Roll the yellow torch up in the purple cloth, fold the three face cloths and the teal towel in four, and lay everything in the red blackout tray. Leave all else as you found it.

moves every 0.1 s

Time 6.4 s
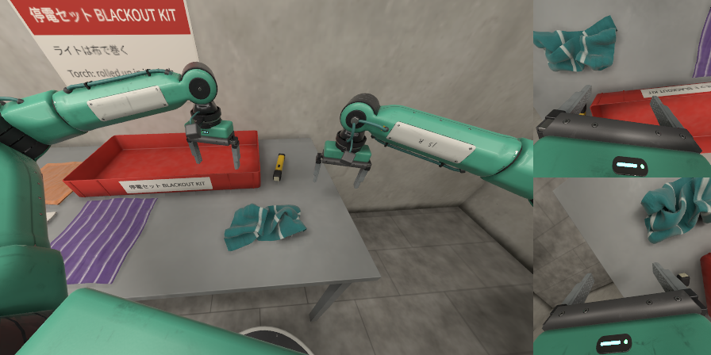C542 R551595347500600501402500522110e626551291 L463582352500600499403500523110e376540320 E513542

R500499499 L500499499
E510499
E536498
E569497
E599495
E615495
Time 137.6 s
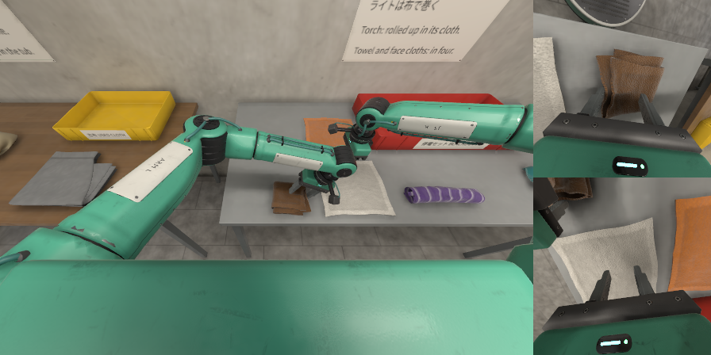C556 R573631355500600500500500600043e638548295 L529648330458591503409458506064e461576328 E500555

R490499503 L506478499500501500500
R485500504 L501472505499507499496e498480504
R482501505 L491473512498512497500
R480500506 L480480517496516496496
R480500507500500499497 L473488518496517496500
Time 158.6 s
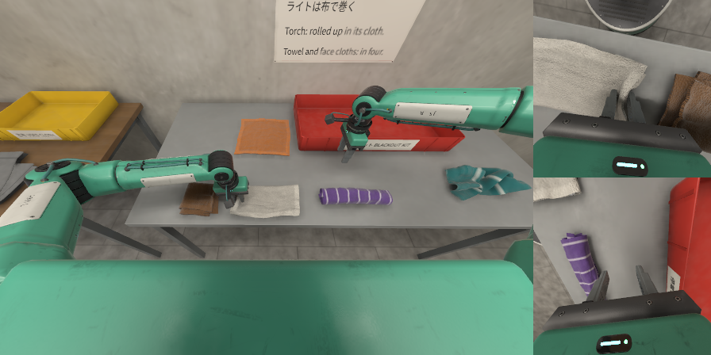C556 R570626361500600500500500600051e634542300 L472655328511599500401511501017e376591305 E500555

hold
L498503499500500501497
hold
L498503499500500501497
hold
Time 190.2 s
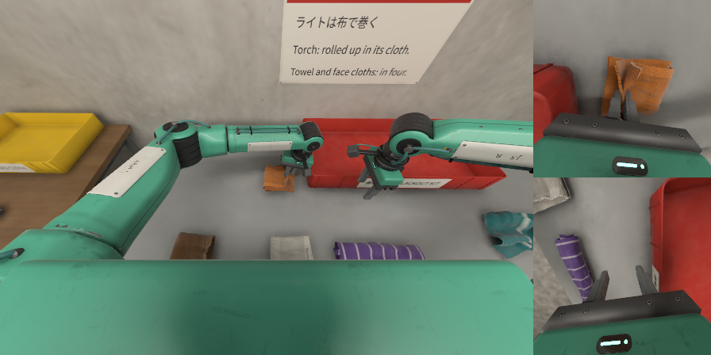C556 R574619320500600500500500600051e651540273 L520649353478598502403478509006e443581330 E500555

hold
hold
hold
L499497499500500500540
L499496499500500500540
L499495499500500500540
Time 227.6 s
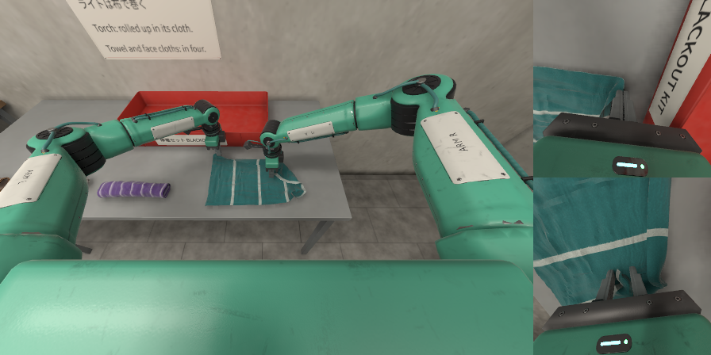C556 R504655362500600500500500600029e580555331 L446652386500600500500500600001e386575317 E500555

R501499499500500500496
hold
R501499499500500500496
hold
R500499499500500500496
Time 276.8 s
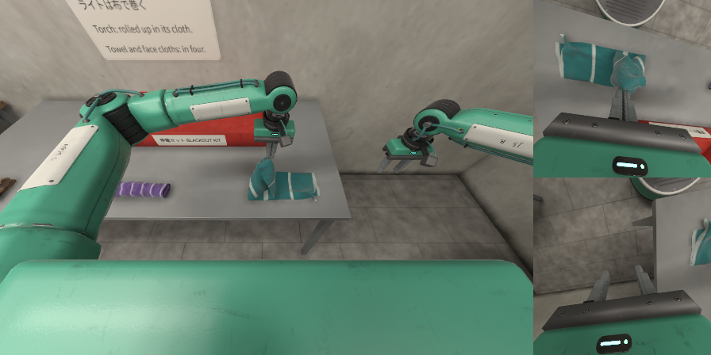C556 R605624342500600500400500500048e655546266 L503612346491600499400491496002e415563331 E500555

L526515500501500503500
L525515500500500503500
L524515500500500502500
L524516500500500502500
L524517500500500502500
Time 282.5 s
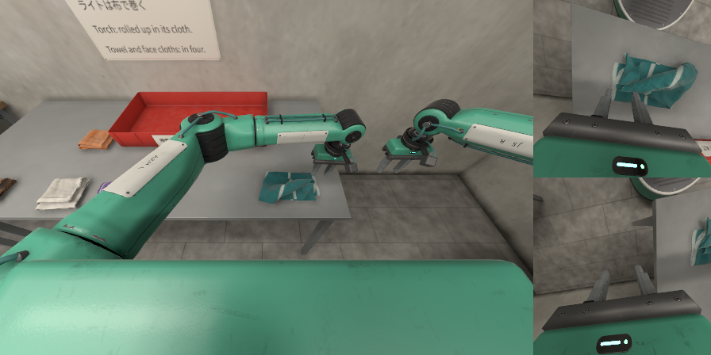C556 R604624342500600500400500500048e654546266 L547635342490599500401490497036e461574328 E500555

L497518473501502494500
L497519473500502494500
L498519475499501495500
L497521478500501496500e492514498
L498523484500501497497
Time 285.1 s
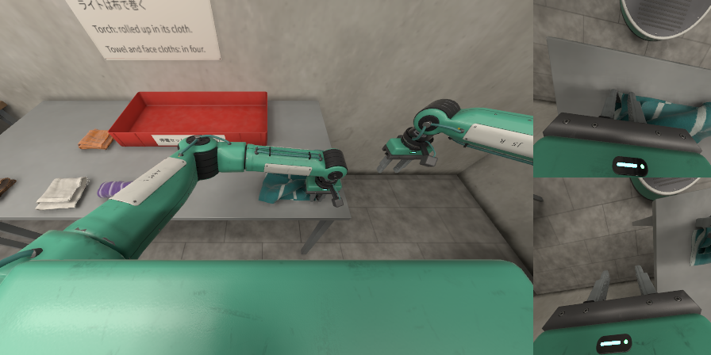C556 R604624342500600500400500500048e654546266 L546656328500600500400500500018e454589326 E500555

hold
L499499499500500500497
hold
L499499499500500500497
hold
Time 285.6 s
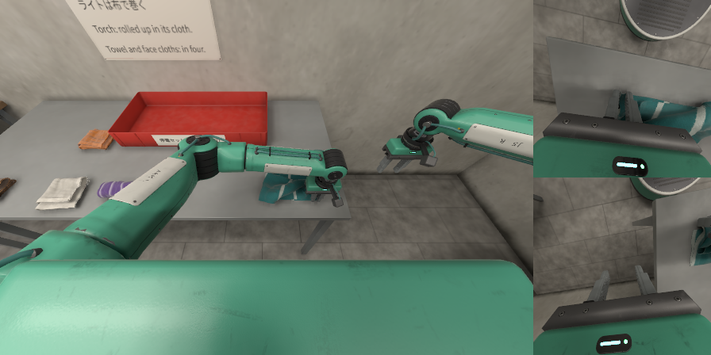C556 R604624342500600500400500500048e654546266 L546656328499600500400499500012e454589326 E500555

L499499500501500499497
hold
L499499499500500500497
hold
hold
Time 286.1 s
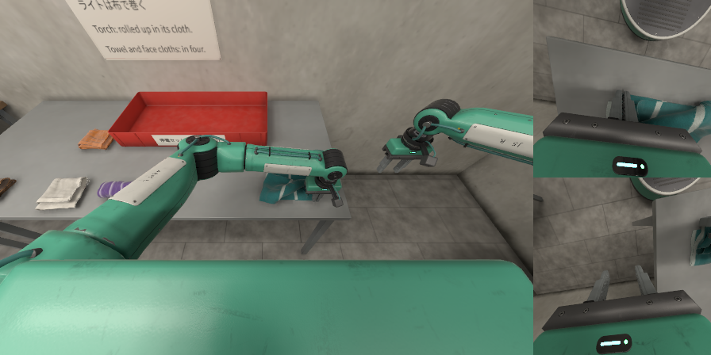C556 R604624342500600500400500500048e654546266 L546656328500600500400500500003e454589326 E500555

hold
hold
R499499499500500500496 L499491499500500500497
L499483500
R499498499501500500496 L496474504500502500500
L492471509500506500505e493482507
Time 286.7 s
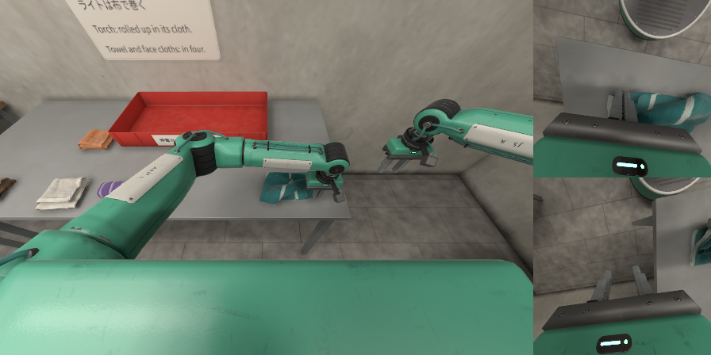C556 R604624342499600500400499500040e654546266 L545648330500600500400500502002e453586327 E500555

R499498499500500500496 L487472514500509500500e489480508
R499499499 L482477518500512500500
L478483522500514500500
R496500499 L477487523500515500500
R483503497e495495512 L476490523500516500500
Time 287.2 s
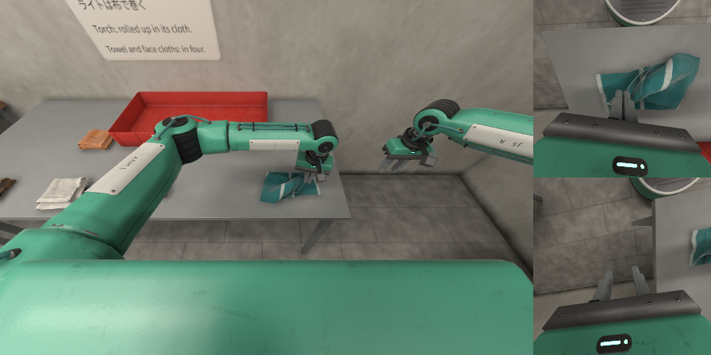C556 R603624342499600500400499500036e654546266 L536639341500600500403500526003e444578330 E500555

R469508496 L476491524500516500500
R461510496 L475491524500516500500
R461511495 L475492524500516501500
R461510494 L476491524501516501500
R461510495e484497530 L477490524501516500500
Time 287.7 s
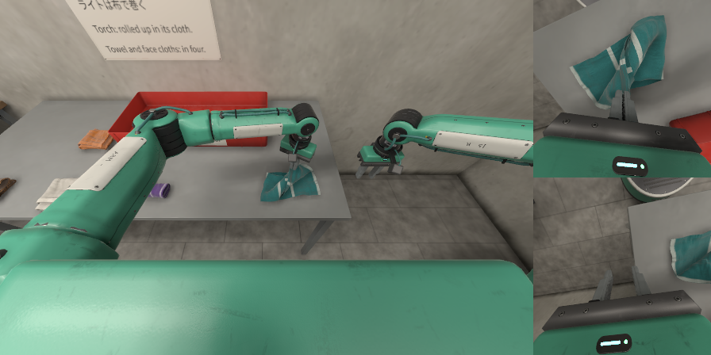C556 R584631340500600500400500500036e649545278 L524635354500600500415500553003e434574332 E500555

R460510495e481497532 L476490524500516500500
R460511495 L475492523500516500500
R461511495500500500500 L478493521500515500500
R462510495 L480492519500513500500
R461510495 L485493514500510500500
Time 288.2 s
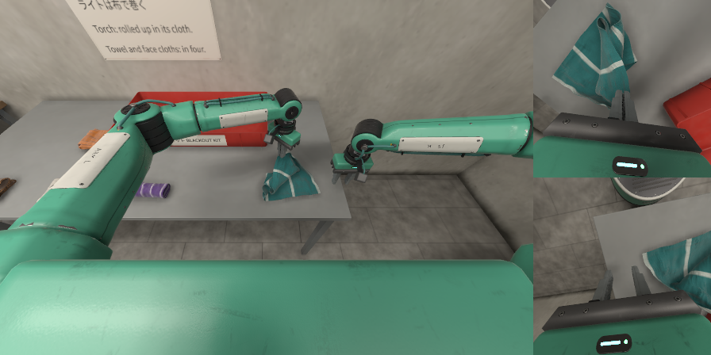C556 R566636338500600500400500500036e639545294 L514631364500600500430500572002e426570332 E500555

R463510495e474502530 L488495510501507500500
R476506496e483501519 L493497505501504500500
hold
hold
hold
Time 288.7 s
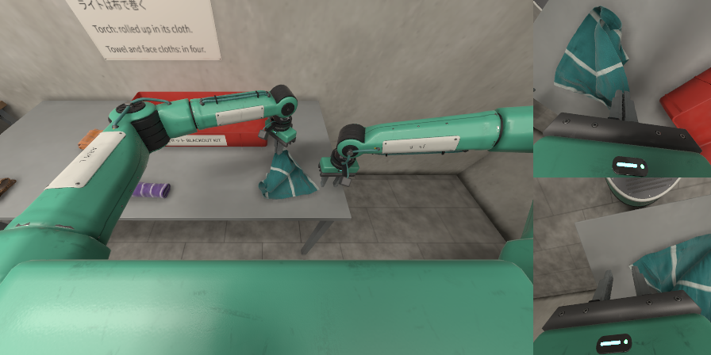C556 R556639337500600500400500500036e633545301 L511630368500600501435500576002e424569332 E500555

hold
hold
R498499500
R498499500
hold
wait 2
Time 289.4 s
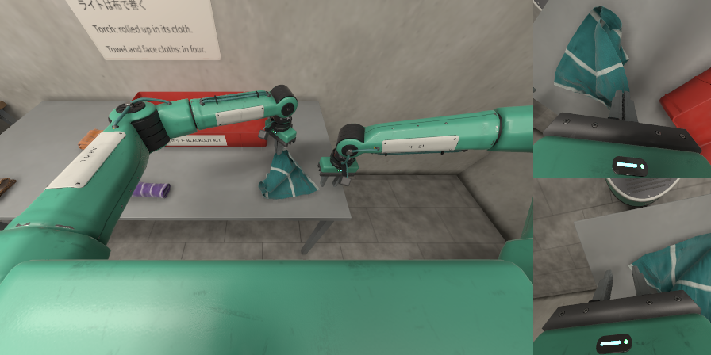C556 R556639337499600500400499500036e633545301 L511630368500600501435500576002e424569332 E500555

R492507505500495501500
R485515510500490502500
R482520512500489503500
R484520511500490503500
R490523506500493502500
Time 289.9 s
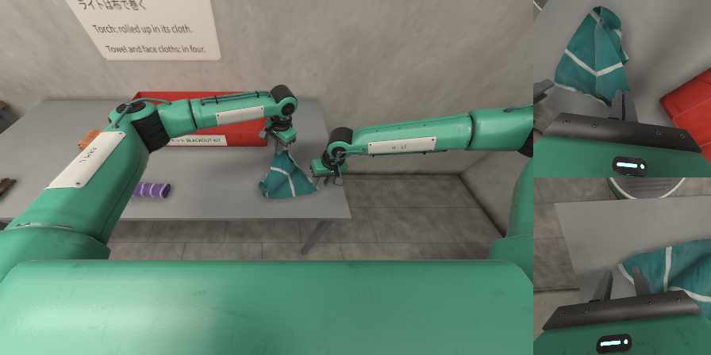C556 R550647342496600499401496485036e628550307 L511630368500600500435500576002e425569332 E500555

R495524502
R498518500
R499509500
R499504499
R500504499
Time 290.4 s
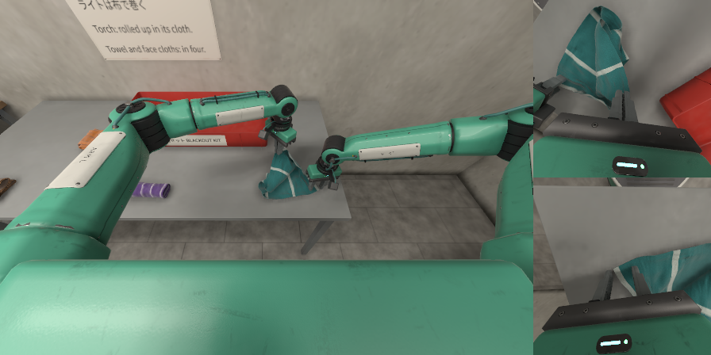C556 R548655343495600499402495483036e625555309 L511630367500600501435500576002e425569332 E500555

hold
hold
hold
hold
R499501499500499500497
R499502499
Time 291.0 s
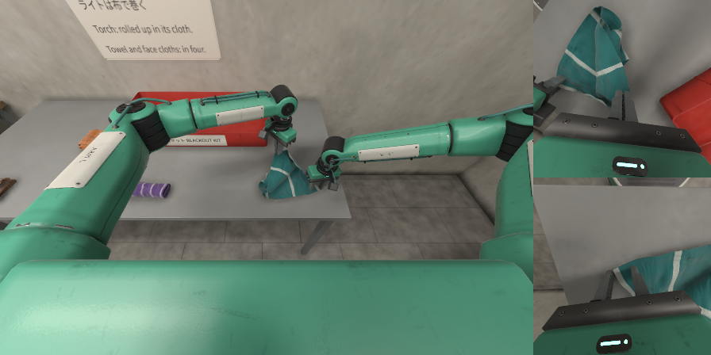C556 R548656343495600499402495482033e625555310 L511630368500600501435500576002e425569332 E500555

R499502499500500501497
hold
R498502499500500501497
hold
R497501498500500501497
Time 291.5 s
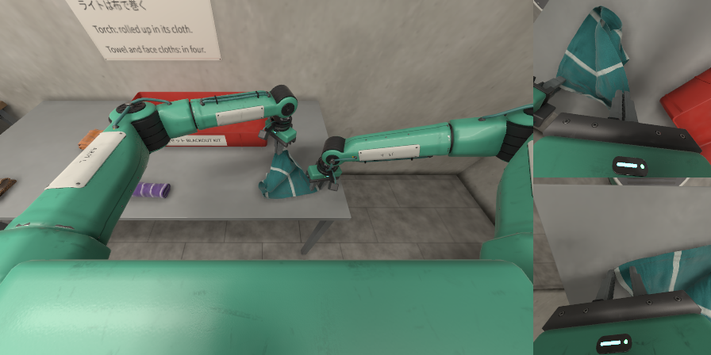C556 R549656343495600500402495483025e625555309 L511630368500600501435500576002e425569332 E500555

hold
R498501498499499501497
Re497499503
R498501499500500500497 Le502496501
hold
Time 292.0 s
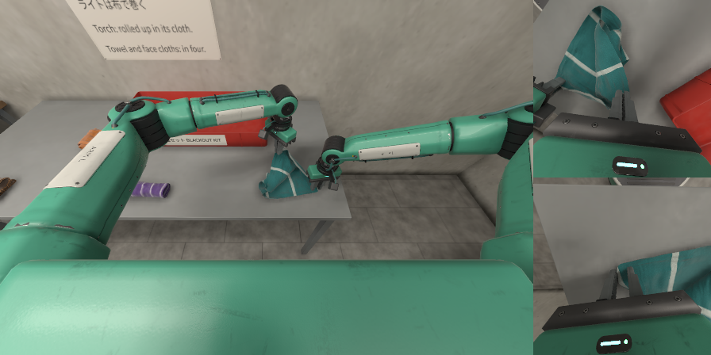C556 R549655343495600499402495482020e625554310 L511630368500600500435500576002e425568332 E500555

R498501499500500501497
hold
R500501498500500500497
hold
R500502498500500499497
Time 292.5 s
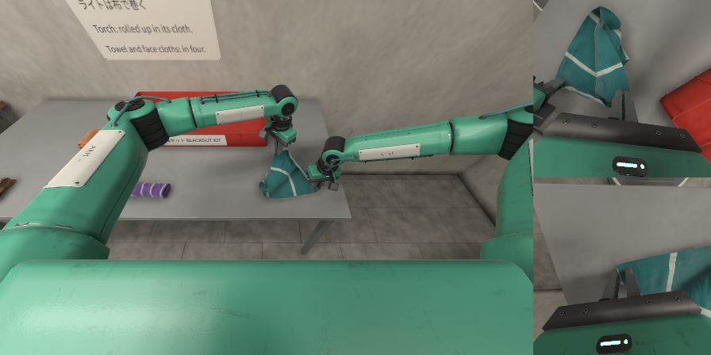C556 R548656343494600499402494482011e625554310 L511630368500600500435500576002e425568332 E500555

hold
R500502499500500500497
hold
R500502499500500500497
hold
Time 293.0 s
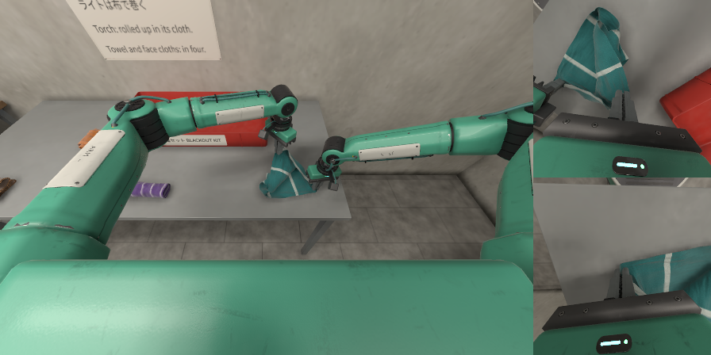C556 R548656343494600499402494482003e625554310 L511630368500600501435500576002e425568332 E500555

hold
hold
hold
R501502498500500499508
R501502498500500499505
R500501499
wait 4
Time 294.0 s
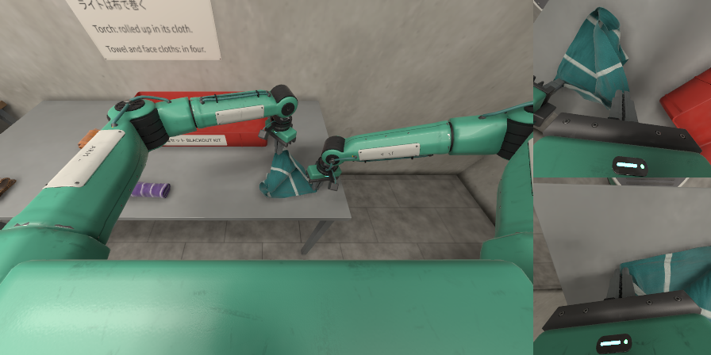C556 R548655343494600499402494482003e625554310 L511630368500600501435500576002e425568332 E500555

R499493498500500499500 L494493497500502500500
R498483497500499498500 L489486494500505500500
R495472497501497497500 L482478489500507500500
R494466496501495496500 L477475484499509500500
R492463493500493497500 L475473481499510500500
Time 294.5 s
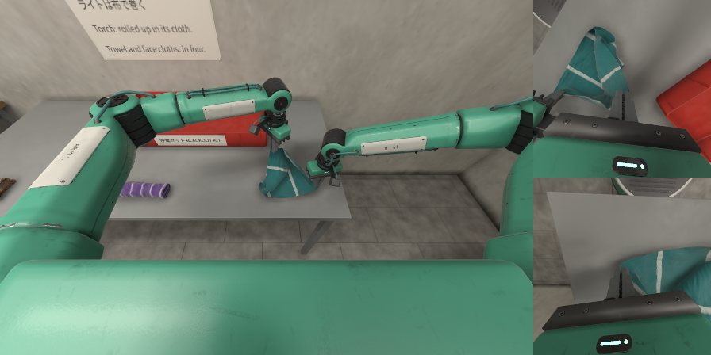C556 R547648342497600500402497479003e624549309 L506624364500600501441499581002e416564331 E500555

R492464492500492498500 L476474481500510500500
R492465492500491499500 L477475480500511500500
R491465492500490500500e497480499 L477475480499511501500
R490465491500490500500 L477474480499510501500
R490464490500489500500 L477475480500510500500
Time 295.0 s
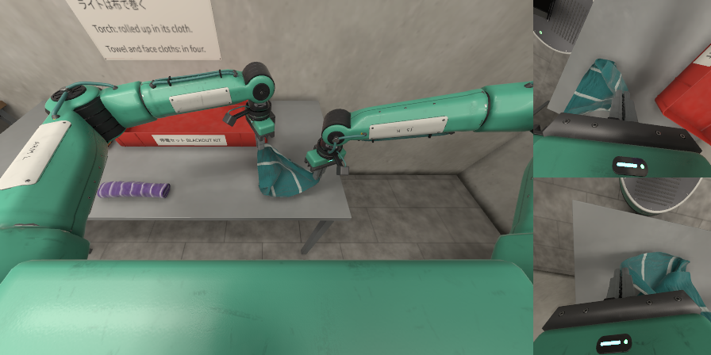C556 R543627338500600500407500462003e624538308 L492609354500600500460500591002e403558328 E500555

R490465490500489500500 L477476478500510500500
R490465490500489500500 L478477475500510500500e477488491
R490465490500489500500e497490499 L481480472500509500500e479489491
R491466488500489500500e497484497 L483483469499508500500e481491490
R491469484499489500500 L485487466499508501500
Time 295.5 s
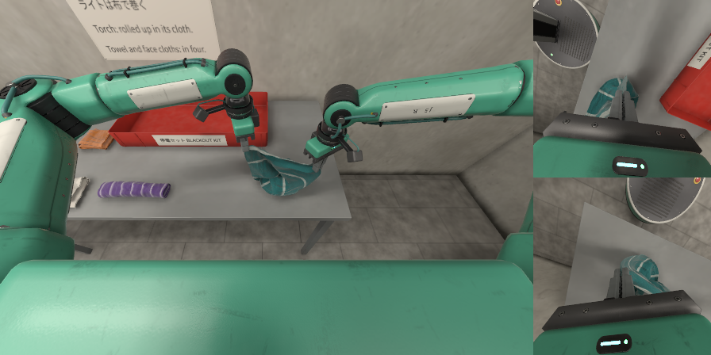C556 R538609333500600500417500445003e624530306 L482598341500600500476500597002e391552323 E500555

R490470480500488500500 L488487465500507500500
R490474476500487500500 L489490463500506500500
R490477472500487500500 L489491463499506500500
R490481469500487500500e495488499 L490491462499506500500
R491484467499487500500e494488499 L490490463500506500500
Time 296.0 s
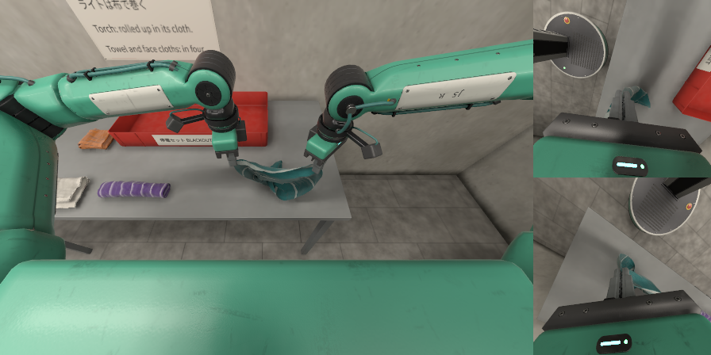C556 R533596320500600501432500427003e623523305 L476593322500600500487500599002e384550319 E500555

R491485467499488500500 L490491463500506500500
R491485467500488500500 L490491463499506500500
R492486469500488500500 L490491466499505501500
R493488472500489500500 L491492470500505501500
R494491478499492500500e493491501 L494494476500504500500
